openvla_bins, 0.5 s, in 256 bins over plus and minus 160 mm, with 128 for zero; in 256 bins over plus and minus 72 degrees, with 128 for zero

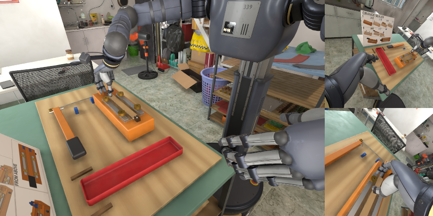R -226 -66 699, 2 85 53, -73 -35 59, 39, tips 15 20 124, 24 74 125, 7 74 125, -10 41 65, -22 39 59. L 153 37 278, -17 5 98, 92 -36 18, 96, tips 15 12 123, 21 -106 124, 4 -106 125, -13 -107 122, -28 -104 102. Base. Camera 441, -3 -84 -54

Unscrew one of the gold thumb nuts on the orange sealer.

159 108 155 129 165 152 104 128 128 128 128 128 128 128 128 128 128 128 128 128 128 128 128 128 128 128 128 128 255 128 128 128 128 128 128 128 128 128 128 128 128 128 128 128 128 128 128
